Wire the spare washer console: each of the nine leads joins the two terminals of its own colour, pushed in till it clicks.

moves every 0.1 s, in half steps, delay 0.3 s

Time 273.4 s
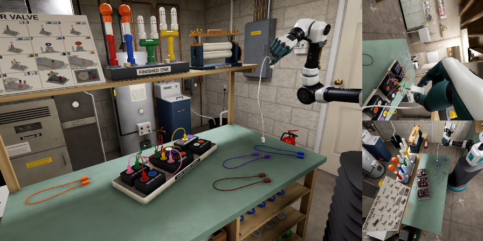C519 R603518488440578516450478416003t516534624i517557626m506546562r490544555l478542550e663559506

B501501501
B506508505
B513518511
B521529518
B527537524
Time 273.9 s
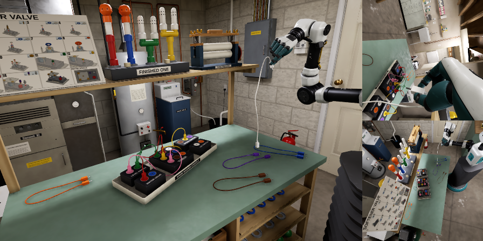C519 R603518488440578516450478416003t516533624i516557626m506546562r490544555l478542550e663559506

B533546529
B536551531
R497496500501500499500 B538554533
R504496502 B538555535
B537554534
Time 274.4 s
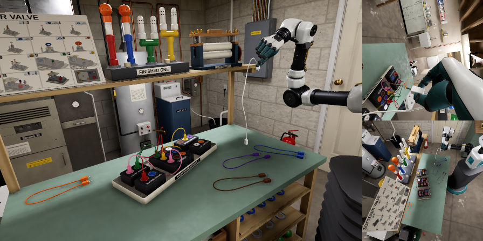C519 R579518473439578512456478413003t516533624i516557626m506546562r490544555l478542550e636560495

B535550532
B532545528
B527538524
B522530519
B514520513
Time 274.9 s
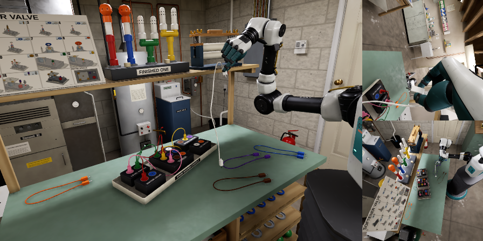C519 R539518445438579505467479408003t516533624i516557626m506546562r490544555l478542550e595559474

B507509506
hold
hold
hold
hold
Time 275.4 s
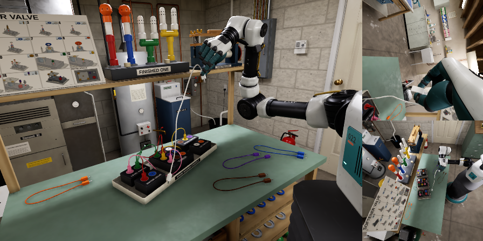C519 R520518428438579501472479406003t516533624i516557626m506546562r490544555l478542550e576559462

hold
hold
hold
hold
hold
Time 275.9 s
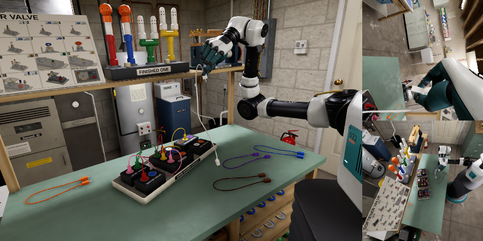C519 R521518429438578501472479406003t516533624i516557626m506546562r490544555l478542550e574559461

hold
hold
hold
R498498471496492500500t501515495i503486494
R495500448492484498500t500513496i502488495
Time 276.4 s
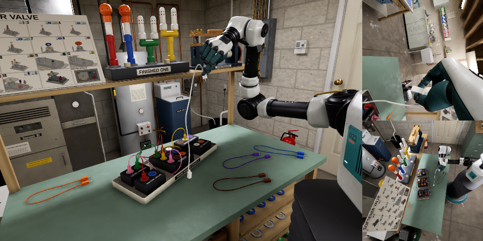C519 R521518429438578501472479406003t516533624i516557626m506546562r490544555l478542550e574559461

R492508436489480498500t500511496i502489496
R492516443492482498500t500510497i501490497
R496520464494490499500t500509497i501491497
R500518486t500508498
R502512496i501492497r500499501l501500501
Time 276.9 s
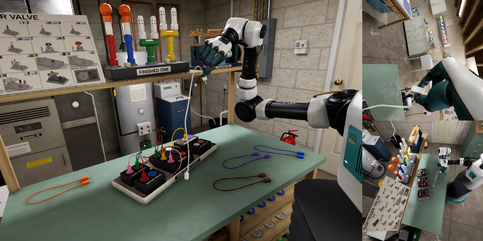C519 R520519421439579492480475405003t516533624i516557625m506546563r490544555l478542550e571561458

R503508498m500499501
R502508496i501493498
R501508494t500508498m500499501
R500508496m500500501r499500501l500500501
R501508497t500507498
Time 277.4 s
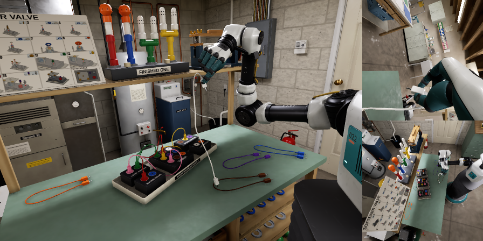C519 R520524417440579487484473405003t516533624i516557625m506545563r490543556l478542551e572565458

R502508499
R503508501
R501508509501504497500
R501512521501508494500
R499514539503516491500
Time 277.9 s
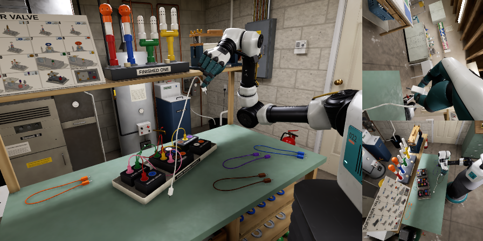C519 R519527417440579487484473405003t515533624i516558626m506545564r489543557l478542552e574567459

R499518553504520488500
R497518562505524485500
R497520566504526483500
R497524573501532483500
R497530583497540481500
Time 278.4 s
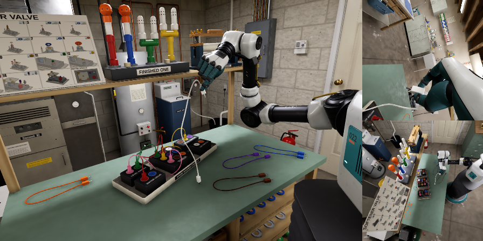C519 R519531425444582494474475407003t515533624i516558626m506545564r489543557l478542552e579568462

R495538596489550476500
R494546604486560475500
R493552607490564478500i501492497m500500501
R493556607500562481500t501509498i502490497
R494562594521550489500t501511497i502489496m500500499r500500499l501500499
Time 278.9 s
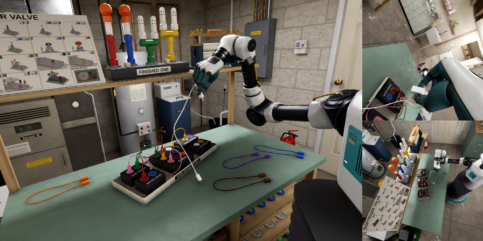C519 R519539446458591507444480420003t515533624i516558626m506545564r489543557l478542552e587568466

R496570581543538493500t501512496i502488496
R496572564559526495500t501514495i502486495
R496572560567518493500t501515495i502485495m500500499
R494568554566514488500
R495568548560514485500r500501499
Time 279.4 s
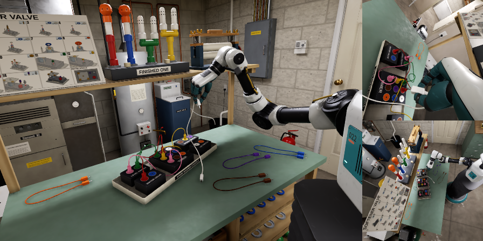C519 R518554472478593528412493453003t515533624i516557626m506545564r490543557l478541551e593574466

R496572545550516489500
R499578546537516498500
R501588549520518513500
R503594553506520527500t501512496i502487495
R503598548498520534500t501511497i502489496
